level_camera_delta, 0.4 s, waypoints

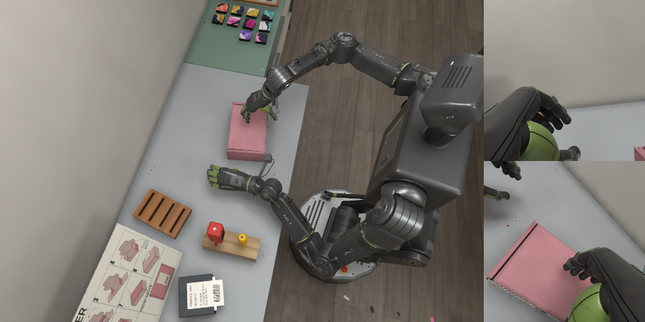R 60 1021 655, 26 97 -3, -96 26 9, 89, tips 15 -5 124, 21 99 125, 4 99 125, -13 99 121, -27 95 107. L -99 1080 476, -51 68 53, 83 55 10, 32, tips 15 -23 124, 21 -70 125, 4 -70 125, -13 -70 122, -28 -72 109. Base. Camera 2025, -1 90 43, 100 1 0

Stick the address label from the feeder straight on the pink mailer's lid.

R500500500500500500499t500501500i500500500m500500500r500500500l499503498 L574496405490471529495t500500500m500501500r500502500l500501500 B500500500
